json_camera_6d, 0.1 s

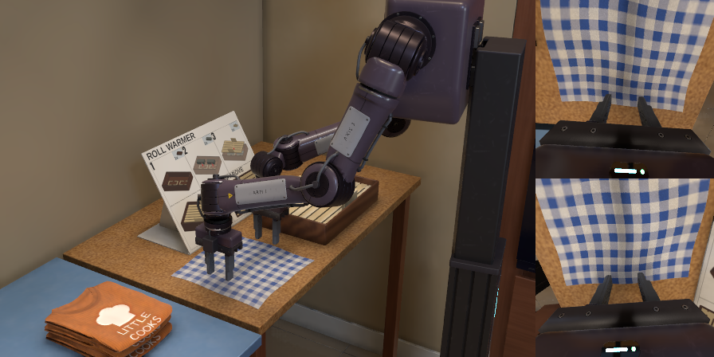R -2 158 1994, 1 91 41, -83 -22 51, 46. L -119 233 1831, 1 91 41, 84 22 -50, 47. Base. Camera 1002, 0 -91 -41
{"right": {"position": [-0.002, 0.158, 1.994], "rotation": [-0.552, 0.344, -0.759, -0.834, -0.222, 0.506], "gripper": 0.046}, "left": {"position": [-0.119, 0.233, 1.831], "rotation": [0.546, -0.347, 0.763, 0.838, 0.220, -0.499], "gripper": 0.047}, "base": [0.000, 0.000, 0.000]}

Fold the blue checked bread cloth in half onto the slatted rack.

{"right": {"position": [-0.001, 0.160, 1.994], "rotation": [-0.554, 0.342, -0.759, -0.832, -0.225, 0.507], "gripper": 0.046}, "left": {"position": [-0.119, 0.233, 1.830], "rotation": [0.546, -0.347, 0.763, 0.838, 0.220, -0.499], "gripper": 0.047}, "base": [0.000, 0.000, 0.000]}
